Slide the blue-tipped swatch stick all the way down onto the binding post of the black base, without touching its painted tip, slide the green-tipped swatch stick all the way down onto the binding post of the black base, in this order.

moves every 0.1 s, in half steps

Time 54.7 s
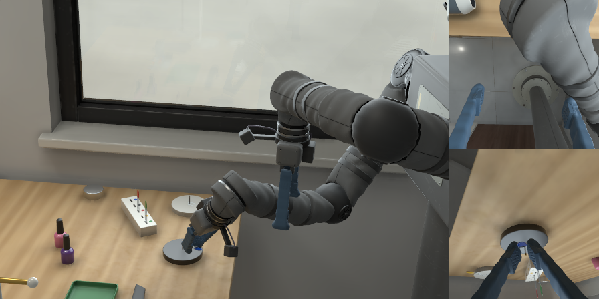C526 R490740621464581546421500439010e574718639 L541692584500600500524500597124e566610506

hold
R500508500
R500514500
R500520500
R500520498
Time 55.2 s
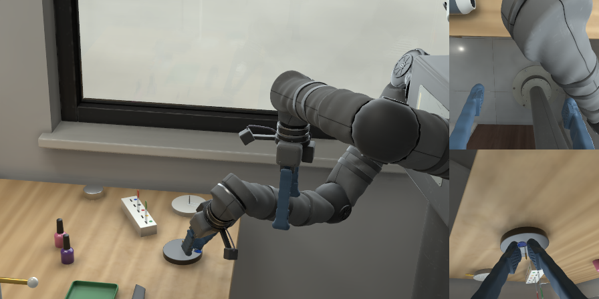C526 R490742621465581546421500439010e574718640 L541692584500600500524500597124e566610506

R500516498
R500512498500500500519
hold
R500504500
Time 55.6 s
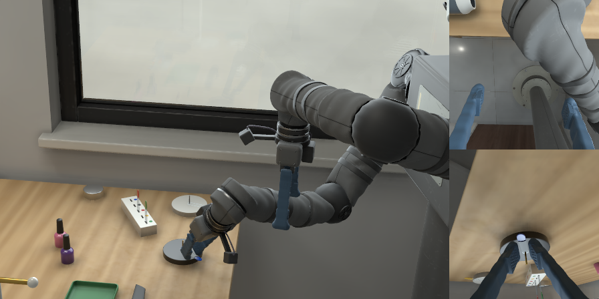C526 R490744621465581546421500439026e574719641 L541692584500600500524500597124e566610506

hold
hold
hold
R500480500500502502500
R500460500498508504500
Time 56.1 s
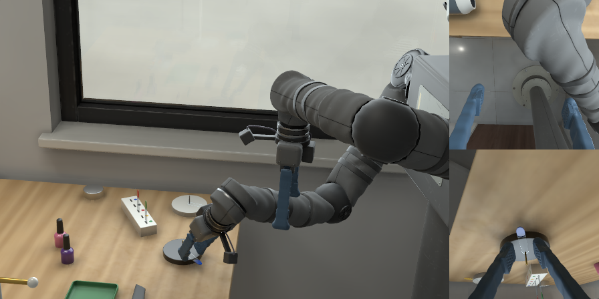C526 R490744621465581546420500439029e574719641 L541692584500600500524500597124e566610506

R500444502492520508500e489484479
R498440504487530513500e483480483
R495442510483538517500e483480485
R495446512481542519500e487484485
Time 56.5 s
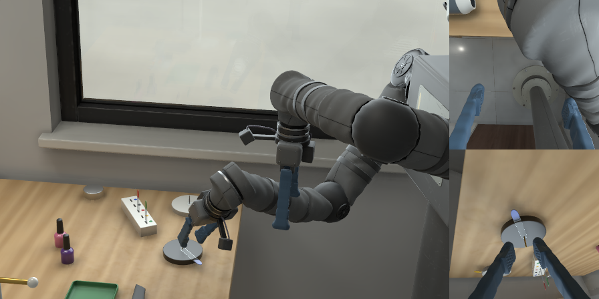C526 R490734622466582546413491451029e572716638 L540692584500600500524500597124e566610506

R493450516477542521500e489486487
R491454521477540523500e490490493
R488460527475538523500e494494500
R486464531473536522500e496498504
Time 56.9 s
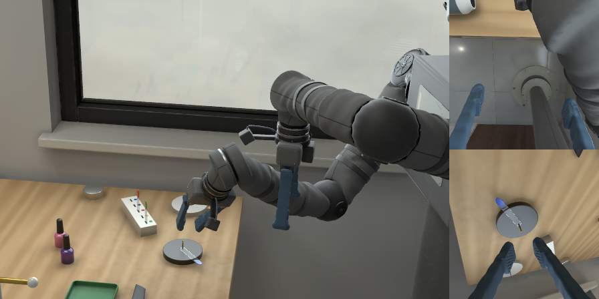C526 R488727625466584542407475474029e571715636 L541692584500600500524500597124e566610506

R482468535469534522500e496500508
R482472539469534522500e500502508
R480478541467532522500e499504512
R479482543465532520500
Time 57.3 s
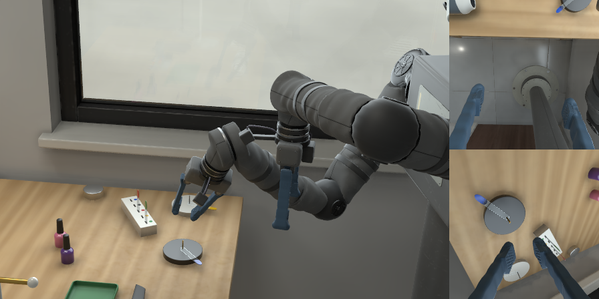C526 R485722631463587534408461498029e570715638 L541692584500600500524500597124e566610506

R477486543463530520500
R475488545463528520500
R475492545461526518500
R475496545459526518500
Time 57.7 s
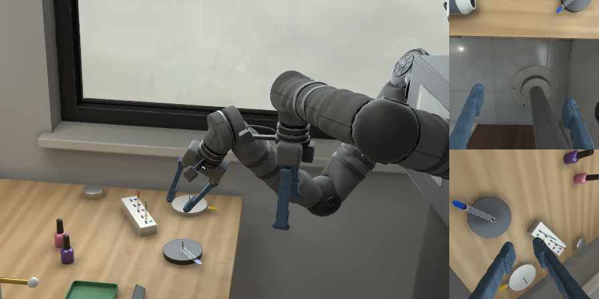C526 R482720638458588522414454522029e569716645 L541692584500600500524500597124e566610506

R475500545459526516500
R475502543457526515500
R476504541457526515500e513512511
R476506539457526515500e516512507
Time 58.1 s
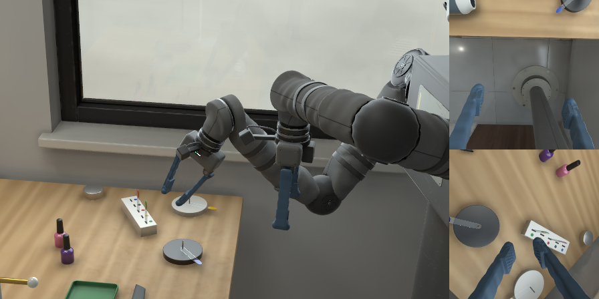C526 R478720644454588509422455542029e570718649 L541692584500600500524500597124e566610506

R478510537457524513500
R478514535457524511500
R478516531457524511500
R478518529457526511500
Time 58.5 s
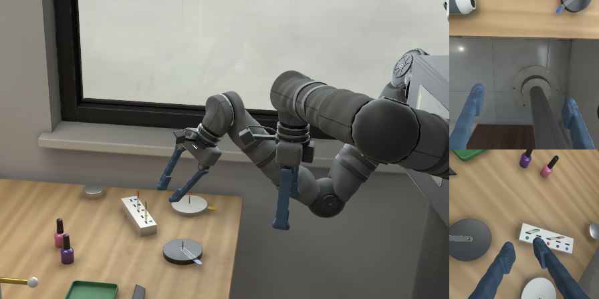C526 R474722651447585492433464565029e572720648 L541692584500600500524500597124e566610506

R478522525457526511500
R481524521455526509500e514500471
R481528517455524507500e517506489
R483530513455524507500e520514507
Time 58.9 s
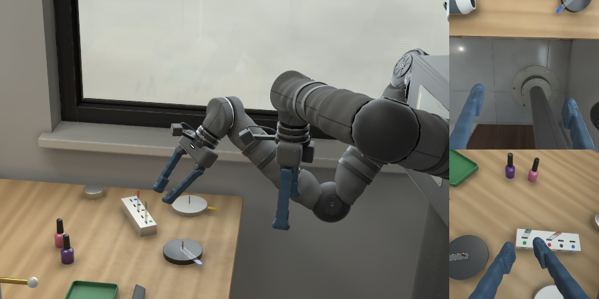C526 R470725654441578480445480581029e574720643 L541692584500600500524500597124e566610506

R483534509457526507500e525520514
R486532503459524508500e529522514
R490524501470518504500e521516509
Re514510505
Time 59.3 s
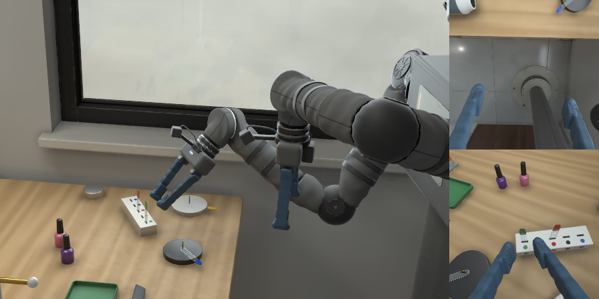C526 R468731655436571471457498590029e578723645 L541692584500600500524500597124e566610506

R498504500494504502500
hold
hold
hold
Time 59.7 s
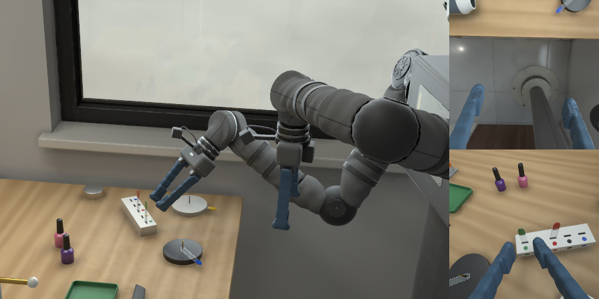C526 R467731655435569470458500591029e579723645 L541692584500600500524500597124e566610506

R486514493
R473530486
R465538484e490494495
R467534484e492496502
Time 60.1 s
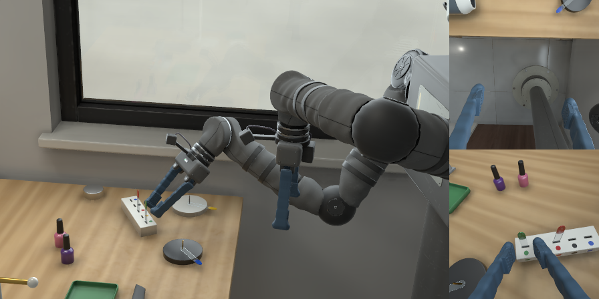C526 R464736653435570470458500591029e578722644 L540692584500600500524500597124e566610506

R475524490
R482518493
R488510495
hold
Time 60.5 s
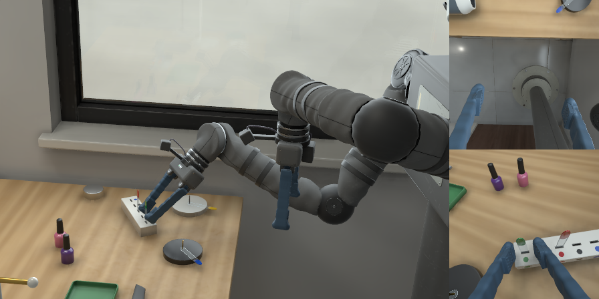C526 R461738652435570470458500591029e577722644 L541692584500600500524500597124e566610506

hold
R500500500500500500470
hold
hold
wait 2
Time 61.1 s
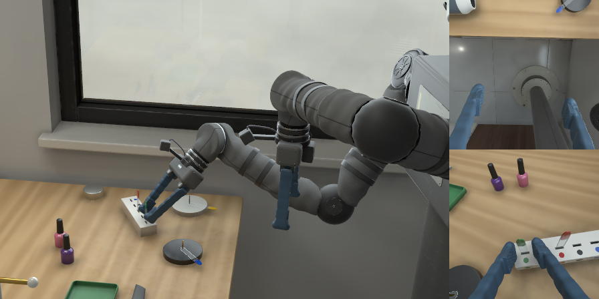C526 R460738652435569470458500591016e577722644 L541692584500600500524500597124e566610506

hold
R500498500
R500488500
R500474500
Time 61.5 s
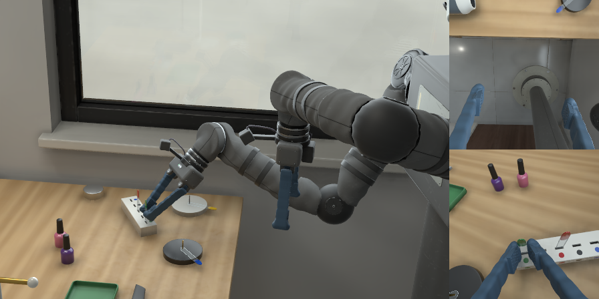C526 R460738652435569470458500591010e577722644 L541692584500600500524500597124e566610506

R500456500
R500446500
R500456500
hold
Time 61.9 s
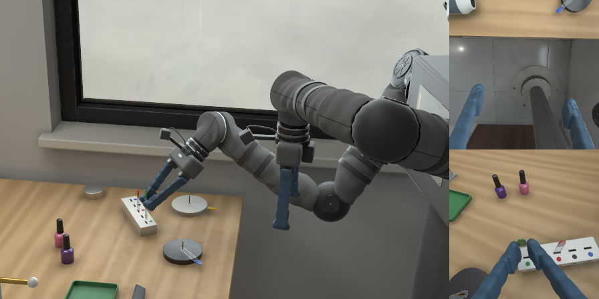C526 R461730652435569470458500591010e574720645 L541692584500600500524500597124e566610506

R500490500
hold
hold
hold
R508492502505512490500e494498502
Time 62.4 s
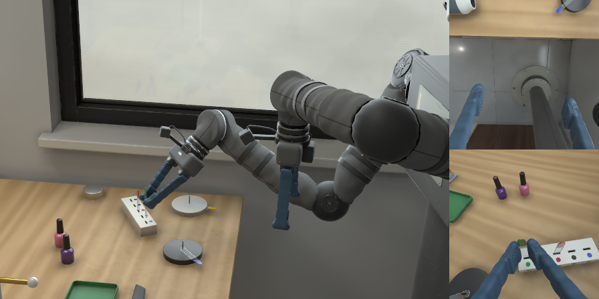C526 R460729652435569470458500591010e574720645 L541692584500600500524500597124e566610506

R516484503511522479500
R524478499516532471500
R526480496516536467500
R527482490514538467500e470478502
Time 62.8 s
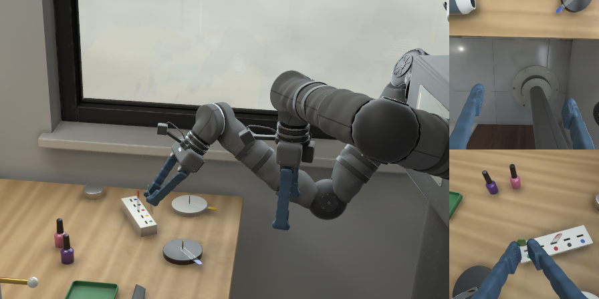C526 R464727652441579484472498596010e572718644 L541692584500600500524500597124e566610506

R527484486512540467500e467480522
R529488484512540469500e464478524
R529494480508540468500e463474510
R528498476504542470500e464468494
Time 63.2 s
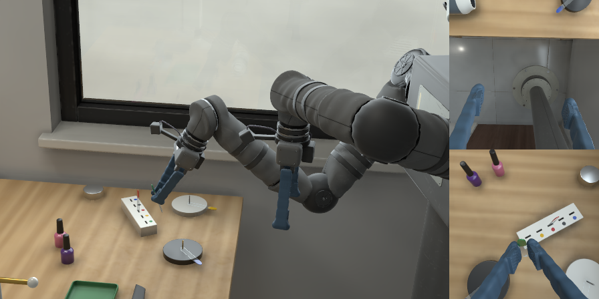C526 R468725650454589502493495600010e566715647 L541692584500600500524500597124e566610506

R528500472500542470500e465464486
R526502469498542470500
R526504471496542472500e470458468
R522508471492542471500e472456464
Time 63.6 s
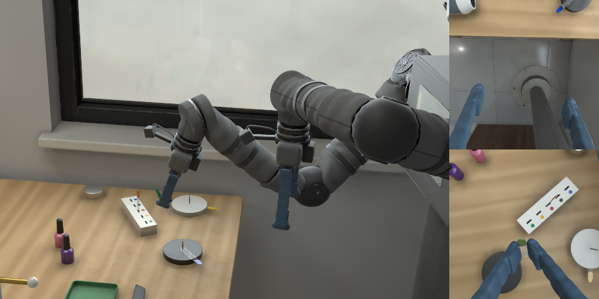C526 R472725646469595510513494599010e561709644 L541692584500600500524500597124e566610506

R522510473488542471500
R520514473484540471500
R517514477482540473500e476454466
R515516479480538473500e479448457
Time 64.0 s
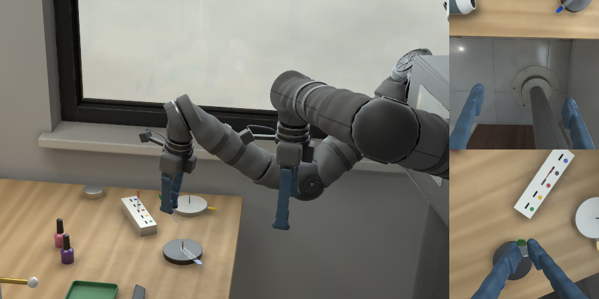C526 R476727642487599508536497593010e557702638 L540692584500600500524500597124e566610506

R513516481478538473500e478446459
R513518481476536472500e476444466
R511518483476534472500e473448482
R511518485474532470500e470450496
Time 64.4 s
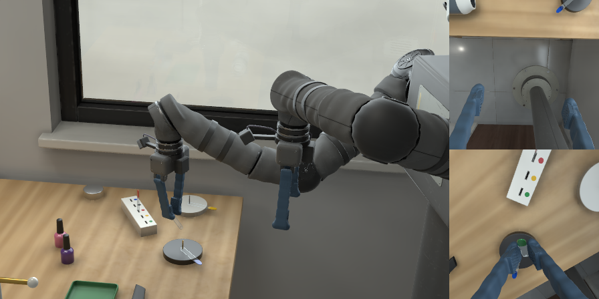C526 R478730638505600494557501582010e553693633 L541692584500600500524500597124e566610506

R509518487474530470500e467452508
R507518490472530470500e465454518
R505518490472530470500e464456530
R505518490472528470500e463460542
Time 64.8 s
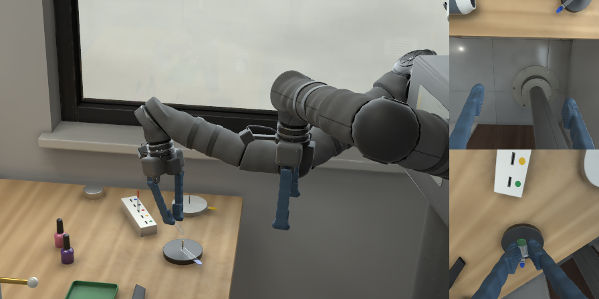C526 R479733636520595477570502571010e547685635 L541692584500600500524500597124e566610506

R504516492472526470500e467468552
R504516494477520477500e475480545
R502516498485514485500e486490533
R500512498
